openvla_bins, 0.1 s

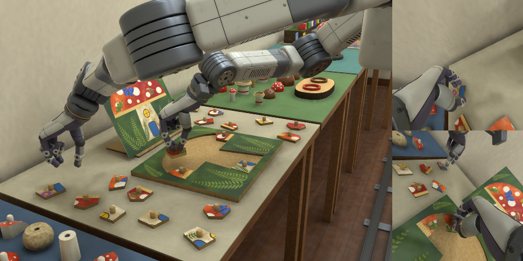R -52 36 1012, 2 93 38, -98 -5 18, 4, tips 15 35 124, 23 55 126, 6 52 126, -10 41 61, -22 40 56. L -300 71 932, 3 92 38, 97 7 -23, 33, tips 15 -23 125, 23 -71 125, 6 -71 126, -10 -40 66, -22 -39 60. Base. Camera 483, -2 -92 -38

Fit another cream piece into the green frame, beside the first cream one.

127 132 127 128 130 129 0 128 128 128 128 128 128 128 128 128 128 128 128 128 128 128 121 131 124 128 133 130 90 128 128 128 128 128 128 128 128 128 128 128 128 128 128 128 128 128 128
